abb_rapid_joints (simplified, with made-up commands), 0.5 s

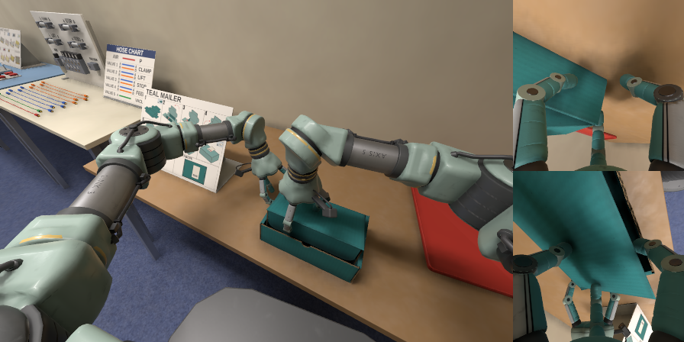R joints 91 6 -87 98 -139 116 121, 475 53 916, 19 -2 -98, -36 93 -9, 86, tips 0 -49 146, 51 29 147, -41 19 146. L joints 84 33 -92 75 -95 84 63, 576 129 849, -7 -43 -90, 62 69 -38, 66, tips 0 41 147, 35 -20 146, -35 -21 147. Torso joints 304. Base. Head 20 40. Camera 106 31 1349, 71 26 -65, 35 -94 0
T_ROB_R: MoveAbsJ [90.8,5.5,-86.9,97.8,-138.7,116.2,121.2], v10, fine, tool0;
T_ROB_R: g_MoveTo 85.6;
T_ROB_R: Set_thumb [0.0,-48.5,146.2];
T_ROB_R: Set_index [50.7,29.3,146.7];
T_ROB_R: Set_middle [-41.2,18.9,145.9];
T_ROB_L: MoveAbsJ [84.1,33.1,-91.6,74.5,-95.0,84.0,63.0], v10, fine, tool0;
T_ROB_L: g_MoveTo 65.5;
T_ROB_L: Set_thumb [0.0,41.1,146.7];
T_ROB_L: Set_index [35.3,-19.9,146.2];
T_ROB_L: Set_middle [-35.0,-20.8,146.7];
Set_torso [304.4];
Set_base [0.0,0.0,0.0];
Set_head [20.2,40.1];

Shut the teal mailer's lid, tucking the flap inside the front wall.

T_ROB_R: MoveAbsJ [86.2,5.0,-84.7,86.1,-127.9,116.3,110.3], v100, fine, tool0;
T_ROB_R: g_MoveTo 82.3;
T_ROB_R: Set_thumb [0.0,-47.5,146.3];
T_ROB_R: Set_index [45.3,26.3,146.8];
T_ROB_R: Set_middle [-40.6,23.5,146.7];
T_ROB_L: MoveAbsJ [84.2,33.1,-91.6,74.6,-95.0,84.1,62.9], v10, fine, tool0;
T_ROB_L: g_MoveTo 65.4;
T_ROB_L: Set_thumb [0.0,41.2,146.7];
T_ROB_L: Set_index [35.4,-20.1,146.1];
T_ROB_L: Set_middle [-33.3,-22.9,146.5];
Set_base [0.0,0.1,0.0];
